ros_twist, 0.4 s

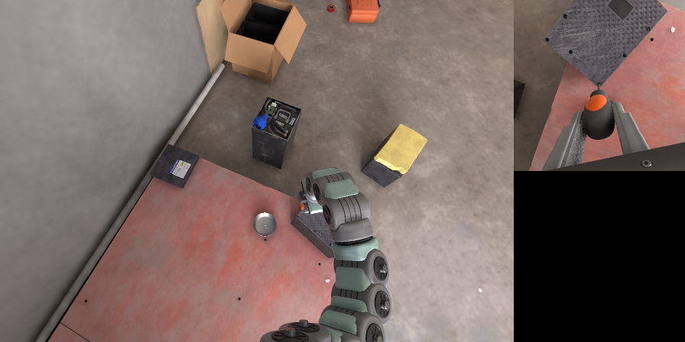R 390 -280 400, 0 0 -100, -96 26 0, 34. Base. Head -26 69. Camera 271 -25 1287, 33 -16 -93, -43 -90 0

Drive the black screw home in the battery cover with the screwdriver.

twist: {linear: {x: 0.003, y: -0.003, z: 0.000}, angular: {x: -0.01, y: -0.01, z: -1.93}}
gripper: {position: 0.025}
cmd_vel: {linear: {x: 0.000, y: 0.000}, angular: {z: 0.000}}
head: {pan: 0.00, tilt: 0.00}
